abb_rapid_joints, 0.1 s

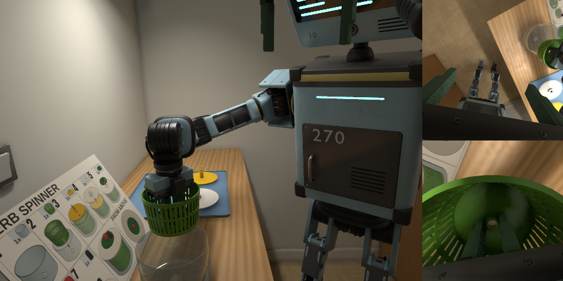R joints 76 38 -58 83 70 -104 135, 528 -274 138, -1 0 -100, -99 13 1, 23. L joints 142 -10 -118 25 -41 115 -145, 486 30 530, 1 0 -100, 0 -100 0, 110. Torso joints 512. Base. Camera 915 214 493, -72 -65 -25, -66 75 -5
T_ROB_R: MoveAbsJ [76.5,37.8,-58.4,82.7,70.1,-104.3,134.8], vmax, fine, tool0;
T_ROB_R: g_MoveTo 22.6;
T_ROB_L: MoveAbsJ [142.5,-9.8,-117.9,25.0,-40.8,115.0,-144.8], vmax, fine, tool0;
T_ROB_L: g_MoveTo 110.0;
Set_torso [511.5];
Set_base [0.0,0.0,0.0];

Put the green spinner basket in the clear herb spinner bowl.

T_ROB_R: MoveAbsJ [79.3,29.9,-59.7,72.5,67.3,-102.9,132.5], vmax, fine, tool0;
T_ROB_R: g_MoveTo 0.5;
T_ROB_L: MoveAbsJ [142.6,-9.7,-117.8,25.3,-40.7,114.8,-144.6], vmax, fine, tool0;
Set_base [0.0,0.3,0.0];
